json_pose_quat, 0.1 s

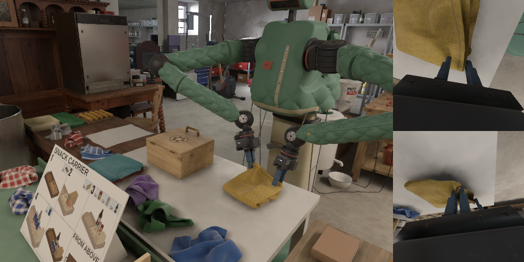R 462 155 73, 13 43 -89, -99 6 -11, 7. L 444 281 40, 27 -8 -96, -96 -7 -26, 34. Camera 1325 798 616, -60 -72 -35, -77 63 2
{"right": {"position": [0.462, 0.155, 0.073], "rotation": [0.203, -0.674, 0.701, 0.114], "gripper": 0.007}, "left": {"position": [0.444, 0.281, 0.040], "rotation": [0.063, -0.721, 0.679, -0.128], "gripper": 0.034}}

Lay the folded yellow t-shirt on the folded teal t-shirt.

{"left": {"position": [0.443, 0.279, 0.051], "rotation": [0.064, -0.720, 0.679, -0.128], "gripper": 0.062}}
